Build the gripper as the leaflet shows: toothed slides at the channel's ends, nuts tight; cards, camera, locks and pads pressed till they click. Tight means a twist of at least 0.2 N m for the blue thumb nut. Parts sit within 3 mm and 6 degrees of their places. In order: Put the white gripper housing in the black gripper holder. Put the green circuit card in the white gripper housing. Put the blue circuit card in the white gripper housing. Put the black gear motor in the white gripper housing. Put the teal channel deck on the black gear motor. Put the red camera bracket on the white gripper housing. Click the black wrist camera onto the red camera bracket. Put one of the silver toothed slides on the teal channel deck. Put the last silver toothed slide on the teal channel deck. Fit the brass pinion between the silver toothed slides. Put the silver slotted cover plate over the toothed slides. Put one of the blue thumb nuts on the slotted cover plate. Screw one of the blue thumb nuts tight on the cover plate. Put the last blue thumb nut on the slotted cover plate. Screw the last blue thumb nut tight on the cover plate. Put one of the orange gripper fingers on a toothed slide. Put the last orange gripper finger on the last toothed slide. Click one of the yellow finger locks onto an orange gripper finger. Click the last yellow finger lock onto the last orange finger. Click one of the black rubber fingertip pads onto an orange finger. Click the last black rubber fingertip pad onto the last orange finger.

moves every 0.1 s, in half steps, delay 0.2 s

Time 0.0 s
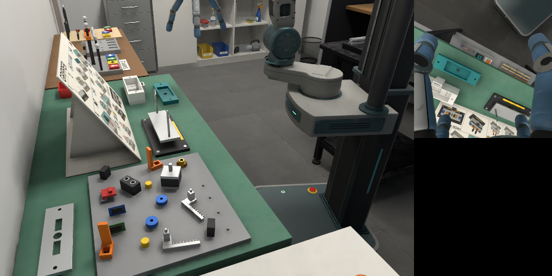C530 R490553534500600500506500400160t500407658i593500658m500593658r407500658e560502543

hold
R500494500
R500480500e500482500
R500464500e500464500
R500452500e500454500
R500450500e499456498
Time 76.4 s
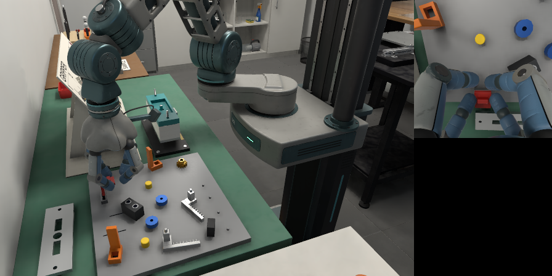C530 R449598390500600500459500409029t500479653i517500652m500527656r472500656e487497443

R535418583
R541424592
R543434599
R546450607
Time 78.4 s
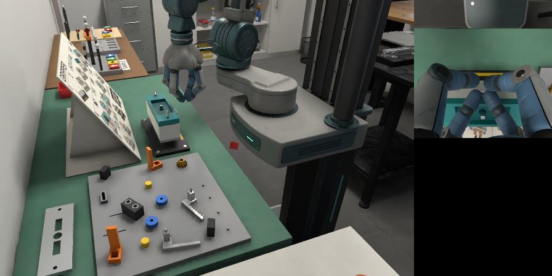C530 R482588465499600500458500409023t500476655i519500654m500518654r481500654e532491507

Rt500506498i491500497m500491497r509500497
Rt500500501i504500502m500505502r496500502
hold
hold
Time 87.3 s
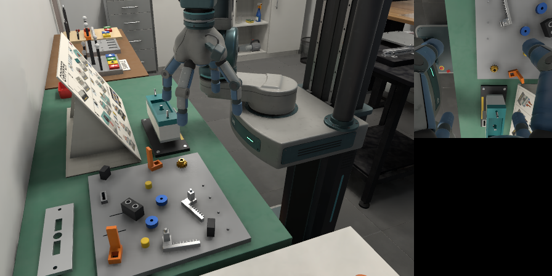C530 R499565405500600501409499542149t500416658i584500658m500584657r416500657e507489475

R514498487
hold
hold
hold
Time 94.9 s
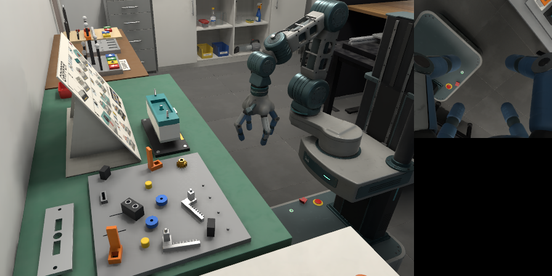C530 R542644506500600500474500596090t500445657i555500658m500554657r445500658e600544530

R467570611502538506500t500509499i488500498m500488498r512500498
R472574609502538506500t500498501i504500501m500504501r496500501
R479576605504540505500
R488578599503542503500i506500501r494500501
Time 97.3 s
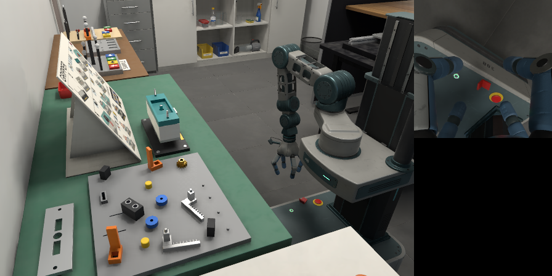C530 R602734559505599485599497513084t500448658i552500658m500552658r448500658e587601589

R560526454506506500500
R545520465504506501500
R529514475
R516508486502502499500
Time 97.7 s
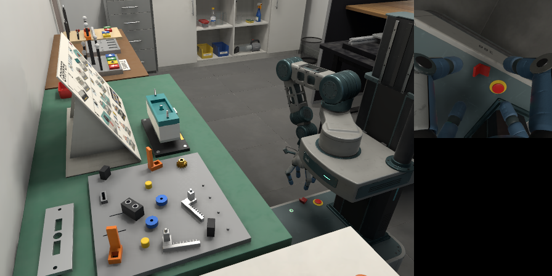C530 R615740549504599490600497507084t500448658i552500658m500552658r448500658e593615590

hold
hold
hold
R499510498504502499500t500512500i488500500m500488500r512500500
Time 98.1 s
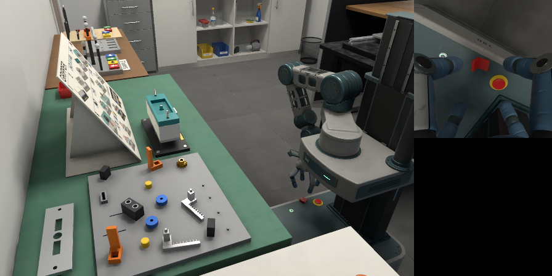C530 R617741547504599490600497506084t500448658i552500658m500552658r448500658e594617590

R499520496509504497500
R497528492514508493500t500512500i488500500m500488500r512500500e422558464
R499532492518508492500t500504499i493500499m500493499r507500499e399570446
R499532492520508491500t500514495i479500493m500479493r521500493
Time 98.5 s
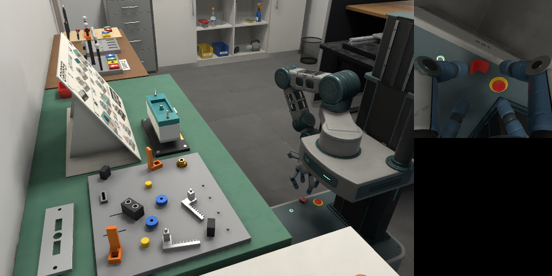C530 R617744546506600496600494503062t500460658i541500658m500541658r459500658e586624587

R497532492520510491500t500505499i492500498m500492498r507500498
R495530493518508492500t500511497i484500494m500484494r516500494
R497526492514506493500t500494502i508500503m500509503r492500503e435562440
R500520494511504494500e464544464
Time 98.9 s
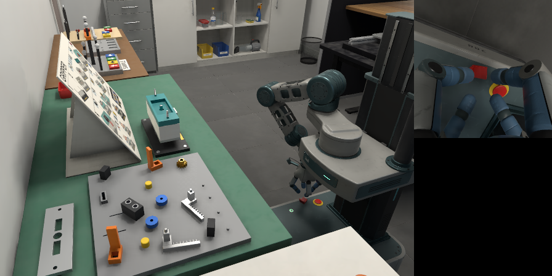C530 R617751545512599509599488495038t500470655i527500654m500527654r473500654e565640573

R501514496507504495500t500493503i511500504m500511504r489500504e482528479
R499508498e492514488
Re498504494
hold
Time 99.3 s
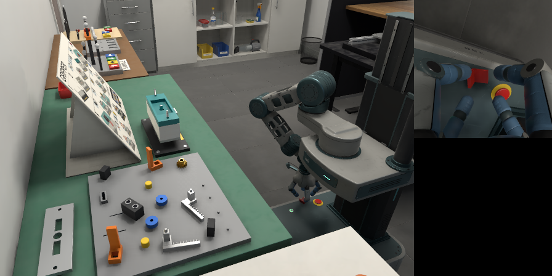C530 R617754544516598513599485492052t500464657i535500657m500535657r465500657e561646568

hold
hold
R500510500e509504507
R501518502e520506514
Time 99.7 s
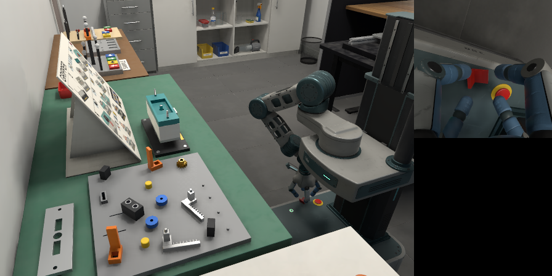C530 R617754544516598513599485492053t500464658i536500657m500536657r464500657e560647567

R503520503e524508515
R503518503e524506515
R503516501e522506514
R503512501e522504514
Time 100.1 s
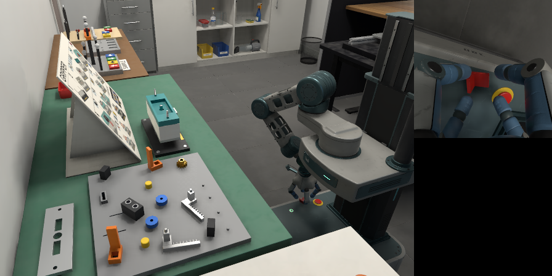C530 R617758545516598513599485492053t500464658i536500657m500536657r464500657e564648569

R503508501e519502512
Re515500512
hold
hold
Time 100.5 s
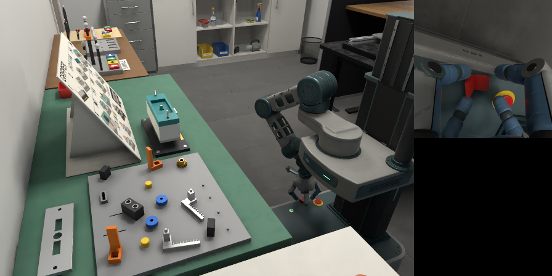C530 R618760545516598513599485492053t500464658i536500657m500536657r464500657e569649573

hold
Rt500506500i495500500m500495500r504500500
hold
Rt500506500m500495500r504500500
Rt500504500i495500500m500495500r504500500
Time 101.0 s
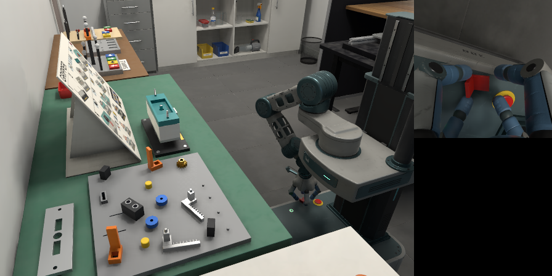C530 R618760545516598513599485492045t500468658i533500657m500533657r466500657e569649573

Rr504500500
Rt500503499i497500499m500497499r503500499
Rt500508497i491500496m500490496r511500496
Rt500512495i485500493m500485493r517500493
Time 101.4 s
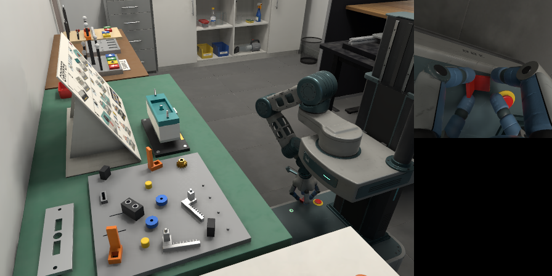C530 R618760545516598513599485492038t500471658i528500657m500528657r469500658e569649573

Rt500509496i489500495m500489495r515500494
Rt500509497i494500498m500494498
Rt500507498i501500501m500501501r512500496
Rt500506498i503500502m500503502r511500496
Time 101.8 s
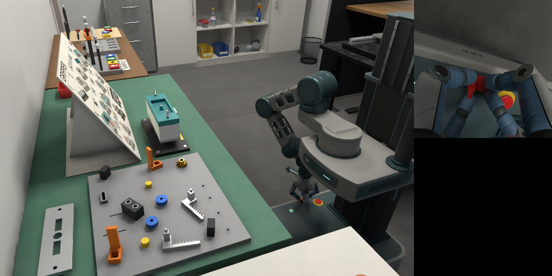C530 R618760545516598513599485492022t500474657i516500652m500516652r470500657e569649573

Rt500504498i505500502m500505502r508500497
Rt500502499i507500503m500507503r505500498
R500496500t500501500i507500503m500507503r504500499e505498507
R500490500t500502500i504500502m500504502r505501499e509494514
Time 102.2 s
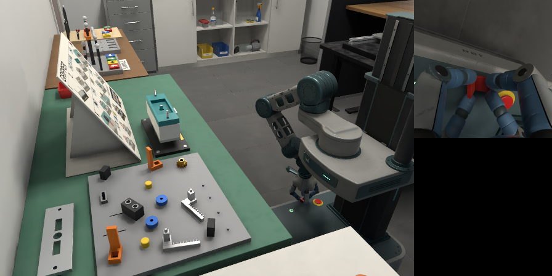C530 R618760545516598513599485492026t500474657i519500653m500519654r470500657e569649573

R500482500t500504499i499500500m500500499r508501498e508488518
R500474500i499500500m500499500r507501498e511486519
R500468500t500503499i501500500m500501500r505501498e512482523
R500468500t500502499i503500500m500503501r504501498e516480526
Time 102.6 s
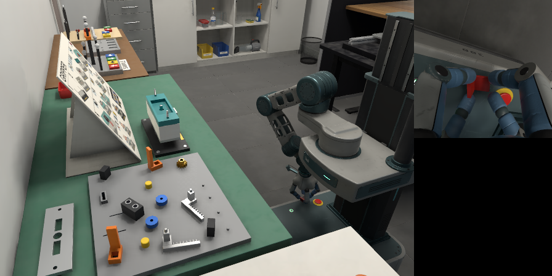C530 R618757545516598513599485492031t500473658i523500655m500523655r470500657e571647576

R500480500i503500501m500503501r503501499e512488517
Rt500501499i503500501m500503501r503501499e506496506
Rt500504499i498500500m500498500r507501498
Rt500506498i495500498m500495498r510501496
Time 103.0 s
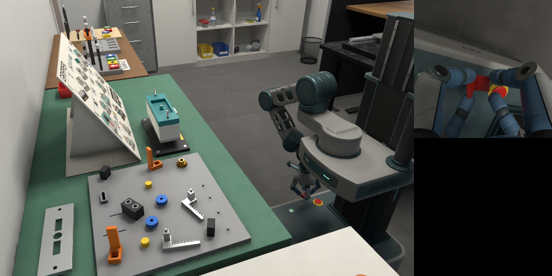C530 R618752545516598513599485492034t500472657i526500656m500526656r469500657e573644580

Rt500507497i493500497m500493497r512501495
R500496500t500505498i496500499m500496499r510501497
R500488500i501500500m500500501r507501497e500488500
R500474500t500503499m500502501r507501498e500476500
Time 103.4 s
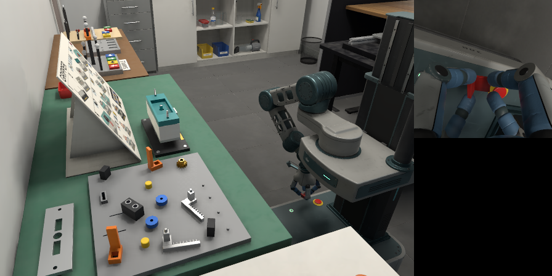C530 R618752545516598513599485492027t500474657i521500654m500520654r470500657e573644580

R500462500i503500501m500503501r506501498e500464500
R500452500t500502499i503500501r506501498e499456503
R500450500i502500501m500502500r506501498e499454503
R500456500t500503499r506501498e500458500
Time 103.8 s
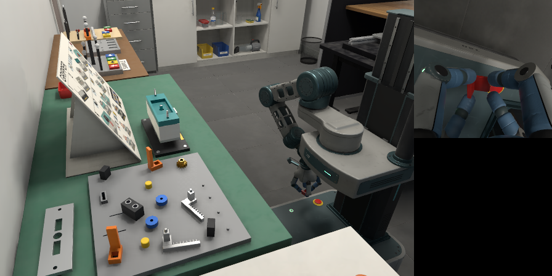C530 R618746545516598513599485492030t500473657i523500655m500522655r470500657e573639580

R500460500t500504499i498500500m500499500r508501498e500460500
R500458500t500506499i496500499m500497499r510501497e500460500
R500460500t500506498i495500498m500496498r511501496e500460500
R500460500t500505498i498500499m500498499r509501496e500460500
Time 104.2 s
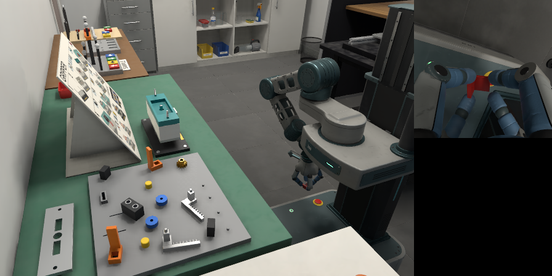C530 R618735545516598513599485492030t500473657i523500655m500522655r470500657e573628580

R500462500t500504498i501500500m500501500r508502497e499462498
R500462500t500503499i503500501m500502501r507502498e500462500
R500462500i503500501m500503501r506501498e500462500
R500462500t500503499i503500501r506501498e500462500
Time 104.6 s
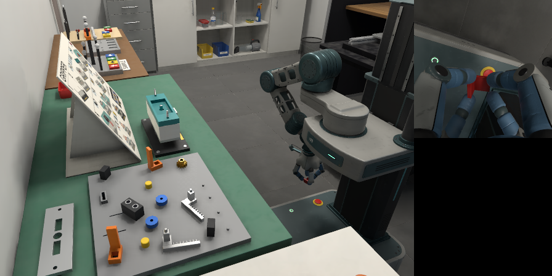C530 R618727545516598513599485492029t500473657i522500655m500521654r470500657e573620580

R500462500m500502501r505501498e500462500
R500462500t500503499r505501498e500462500
R500464500r506502498e500462500
R500470500r507502498e501466497
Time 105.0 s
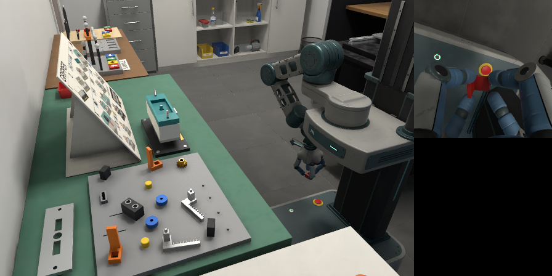C530 R618719545516598513599485492032t500473657i524500655m500524655r470500657e573611580

R500482500m500499500r507502498e502476495
Rr506502498e501490497
Rr506502498
Rm500501500r506502498
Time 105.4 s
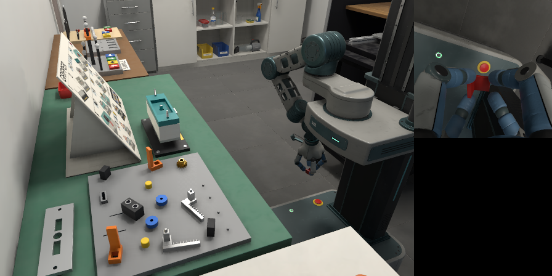C530 R618715545516598513599485492031t500473658i524500655m500523656r470500657e573606580

Rr506502498
Rr505501498
Rr505501498
Rr506502498 B508500500
Rm500499500r507502498 B523500500
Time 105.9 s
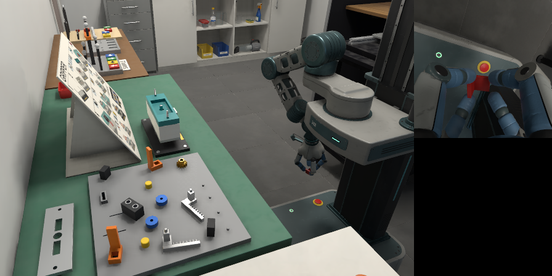C530 R618715545516598513599485492032t500473657i524500655m500524656r470500657e573607580

Ri499500500r507502498 B537500500
Rr507502498 B544500500
Rr507502498 B542500500
Ri501500500r506502498 B532500500
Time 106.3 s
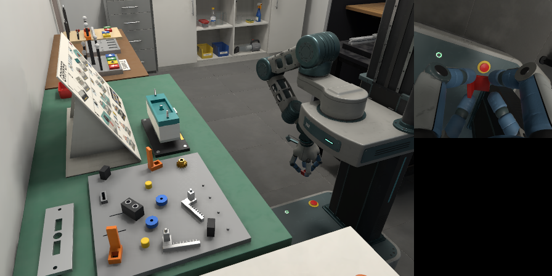C530 R607715541516598513599485492032t500473658i524500655m500524656r470500657e560607575

Rt500502499m500502500r505501498 B517500500
Ri502500501m500502501r504501499
Rr504501498
Rt500505499i499500500m500498500r507501498
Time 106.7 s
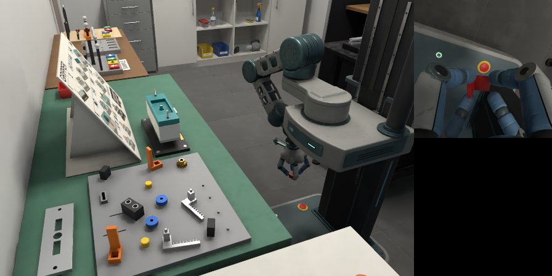C530 R596715537516598513599485492033t500472658i524500655m500524656r470500657e552607572

Ri497500499m500497499r508501497
Rr508501498
Rt500503499i500500499m500500499r506501498
Rt500502499i502500501m500502501r504501499
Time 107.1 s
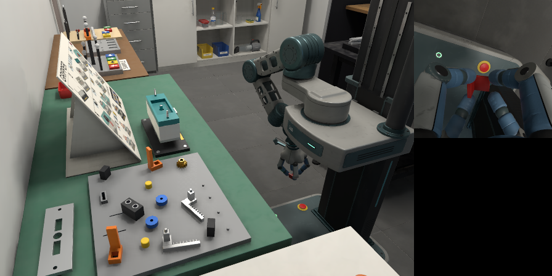C530 R596715537516598513599485492031t500473658i524500656m500523656r470500657e552607572

Ri504500501m500503501r503501499
Rt500501499m500504501r503501499
Ri503500501r502501499
R496496506498500501500t500502499i501500500m500501500r504501498
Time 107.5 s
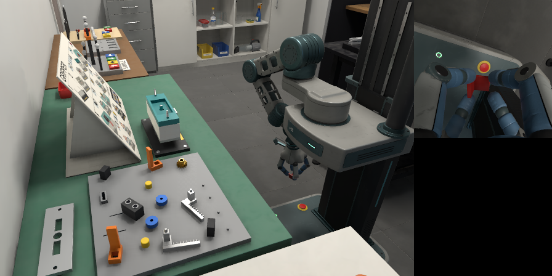C530 R596715537516598513599485492033t500473658i525500656m500525656r469500658e552607572

R487486517494498500500t500505498i497500499m500496499r508501497
R474470535485498501500t500508498i492500497m500491497r512501496
R452448557477496500500t500509497i490500496m500490496r514501495
R437432573469494502500t500507498i494500498m500494498r512501496
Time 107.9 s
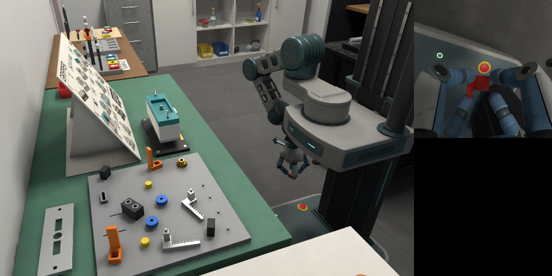C530 R595713539516598510599485493033t500473657i525500656m500525656r470500657e552598576

R427422576468492505500t500505498i500500501m500501500r509501497
R426416574472490505500t500503499i505500502m500505502r506501498
R423412569483488506500t500502499i506500502m500507502r505501498
R418410563490488508500t500501500i506500502r504501499
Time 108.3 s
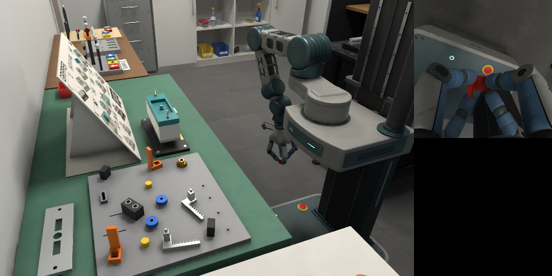C530 R582699553514599492599486501026t500474657i519500654m500519654r470500657e558564583

R419406554499488509500i505500502m500505502r503501499
R419404547506486511500t500502499i502500501m500502501r504501499
R420400537510484511500r504501499
R420396526511482513500t500502499r504501499
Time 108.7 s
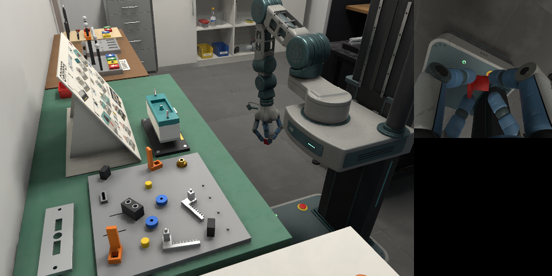C530 R567682565510599488599491509033t500472658i525500656m500524655r469500657e557545577

R422392514512480511500r506501498
R427390502512480509500t500504499i498500499m500498499r508501497e522416399
R431388490509478507500i497500499r508502497
R438386479506476504500m500498499r507502498
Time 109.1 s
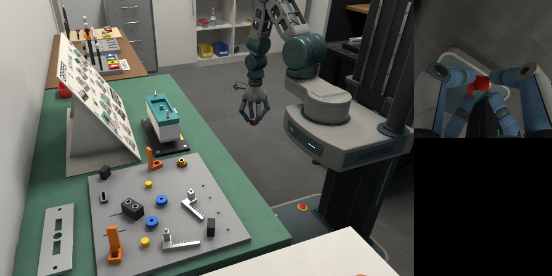C530 R548657571502600498597499524033t500473657i526500656m500525656r469500657e559520555

R438384467503474501500i499500500m500499500r506502498
R444384454500474500500t500503499i501500500m500500501r505501498
R452386442497472499500t500502499i502500500m500502501r504501498
R457390432497470497500t500501499i503500501r503501499e558486425
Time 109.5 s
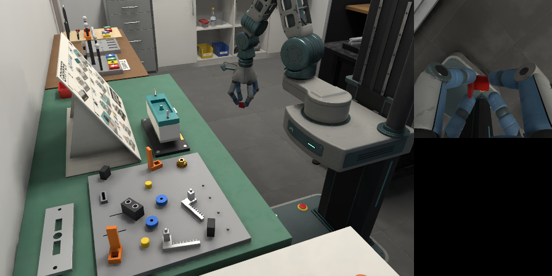C530 R535633566499600502592500540031t500473658i524500656m500524655r470500657e568509533

R462396422497470497500m500502501r503501500
R470402413497468497500t500503499i500500501m500499500r506501499
R479410404499466496500t500506498i495500498m500495498r510501496
R485418397501464497500r510501496
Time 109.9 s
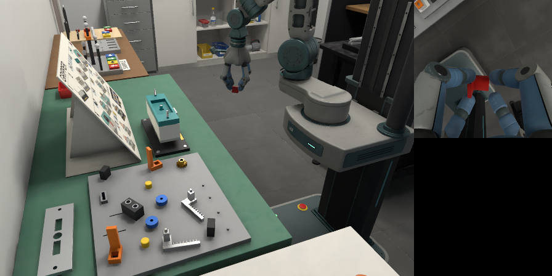C530 R528613553499600501582500557034t500472657i526500656m500525656r469500657e578507521

R491428389504464501500t500505499i497500499m500497499r508501497e562522483
R495436383505464502500t500504499i501500500m500501500r506501498e558528503
R501446377508464504500t500503499i502500501m500503501r505501498e543536527
R504456378510468503500t500502499i503500501m500504501r504501499e513538557
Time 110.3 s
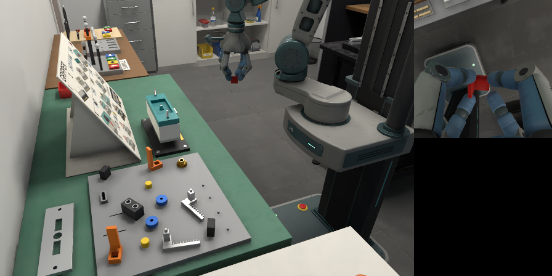C530 R524594529498600504563498578029t500473658i522500655m500521655r470500657e595512513

R503468389510472505500i504500501m500504501r503501499e470532583
R504476401510478505500r503501499
R504480408511480507500t500503499i501500500m500500501r505501498
R502482402513482508500t500505498i496500499m500496499r509501497
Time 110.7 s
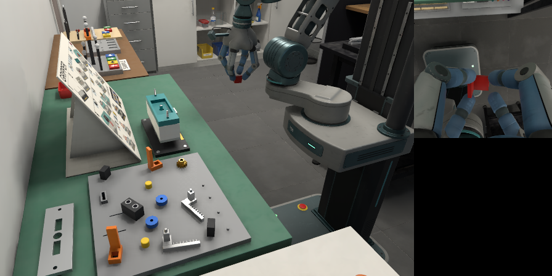C530 R524586506492599510544494589033t500473657i525500656m500525656r469500657e591519529

R500484398516482509500t500506498i494500498m500494498r511501496
R500488386519482512500r510501496e393450417
R498494372522484515500t500505498i498500499m500498499r508502497e425450370
R493500365526486519500t500503499i501500501m500501501r507502498
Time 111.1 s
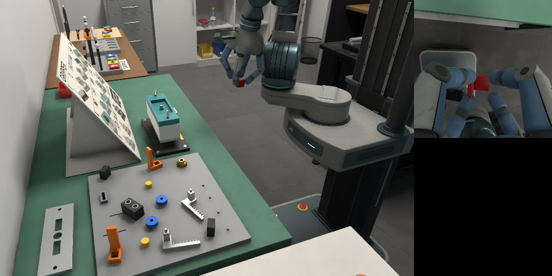C530 R524582486484597518532488594029t500473657i522500655m500522655r470500657e562513526

R487506360526486520500i503500501m500503501r506501498
R485516365526488520500t500502499i504500501m500504501r505501498
R482524369527490522500t500502500i504500501m500504501r504501499
R478534370529490524500r504501499
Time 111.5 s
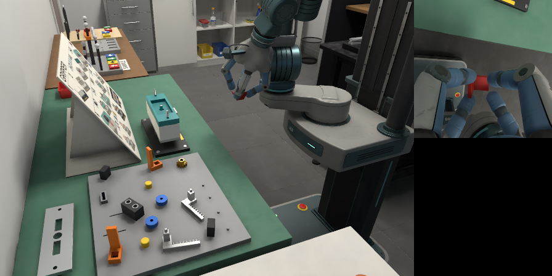C530 R522582458469589533526474593030t500473657i523500655m500522655r470500657e556507488

R477542374533490522500t500504499i499500500m500499500r507502498
R477550385532488519500r507502497e531532303
R476556396531486517500t500503499i499500500m500499500r506501498e534536319
R483556409530486513500t500502499i501500500m500501500r504501498e535546339
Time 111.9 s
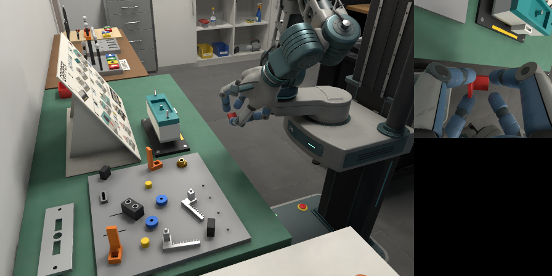C530 R517590432454574550525457587032t500473658i525500656m500524656r470500657e560513445

R483550428525488510500i503500501m500503501r503501499e529550365
R485540446519490506500t500501499r503501499e522542399
R490530459514492504500t500502499r504501499e517534426
R493520475510494503500t500504498i498500499m500498499r506501498e513522453
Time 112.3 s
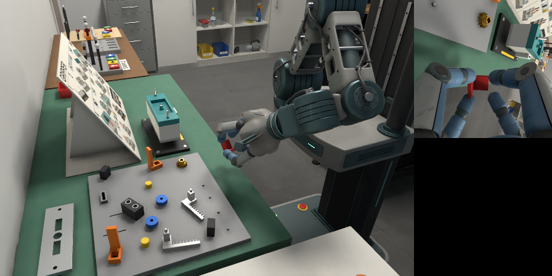C530 R513600415445558560522441578033t500473658i526500656m500525656r469500657e566523415

Rt500506498i494500498m500494498r510501497
Rt500507497i493500497m500493497r511501496
Ri493500497m500494497r512501495
Rt500506498i497500499m500497499r511501496
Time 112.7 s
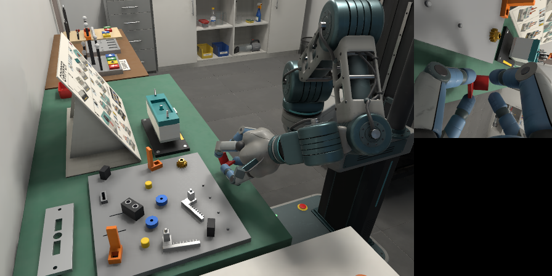C530 R512604410442554561521437575030t500473657i523500655m500523655r470500657e568526409

Ri500500501m500500501r510501496
R500504500t500505499i502500501m500501501r509501497
R500510500t500505499m500502501r508501498
R500512500t500504499i503500501m500503501r507501498
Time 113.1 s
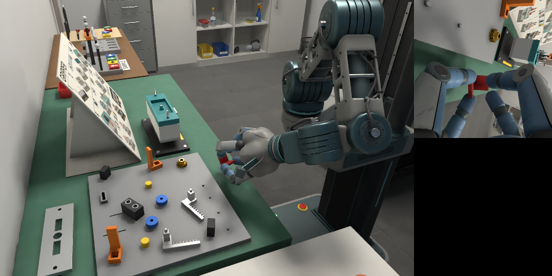C530 R512604410442554561521437575027t500473657i520500654m500519654r470500657e568526409

R500512500t500502499i504500501m500504501r505501498e504498492
R500512500t500501499i505500501m500505501r504501498
R500512500i504500502m500504502r503501499
R498510501i502500501m500502501r504501499
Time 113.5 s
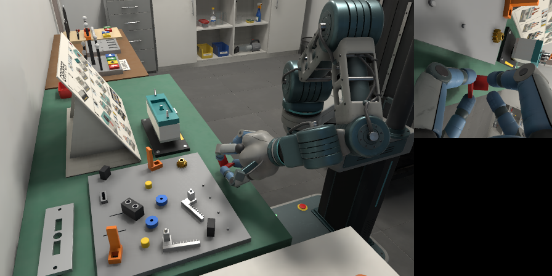C530 R512606410442554561521437575030t500473657i523500655m500522655r470500657e568526407

R498508501t500505498i497500499m500497499r509501497
R502508499t500507498i493500497m500493497r512501496
R500508500r512501496
R500506500r511501496
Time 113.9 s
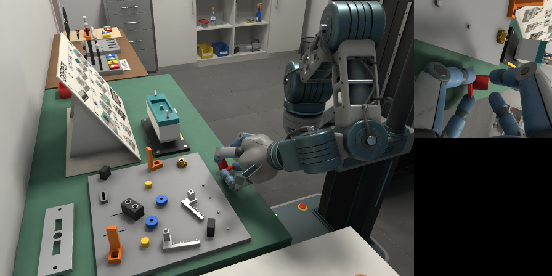C530 R512608410442554561521437575032t500473657i524500656m500524656r470500657e568527407

R500506500t500505498i500500501m500501500r509501497
Rt500504499i503500502m500503502r507501498
R500504500t500502499i505500502m500505502r505501498
R500504500i505500502m500505502r504501499
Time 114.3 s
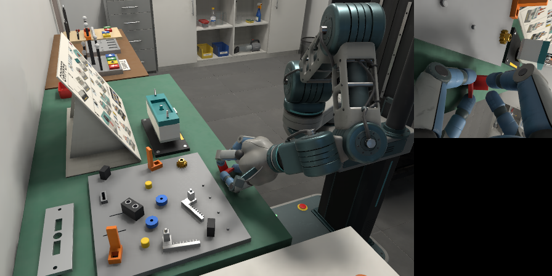C530 R512610410442554561521437575027t500473657i520500654m500520654r470500657e568528406

R500504500t500501499i505500501m500505501r503501498
R501504502t500501500r503501499
R500500500t500503499i499500499m500499499r506501498
Rt500506498i494500498m500494498r510501497
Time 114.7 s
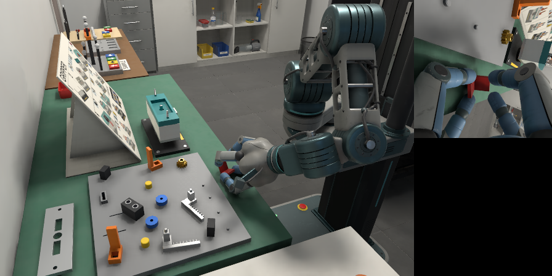C530 R512610410442554561521437575033t500473657i526500656m500525656r470500657e568528406

Rr511501496
Rr510501496
Rr510501496
Rr510501496
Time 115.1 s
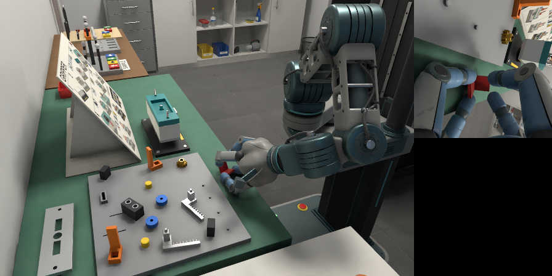C530 R512610410442554561521437575029t500473657i521500655m500521654r470500657e568528406

Rr509501497
R499498503t500502499r504501499
Rt500499500i501500500m500501500r499500500
R500496500t500497500i503500500m500503500r498500500
R500492500t500496500i505500501m500505501r496500500
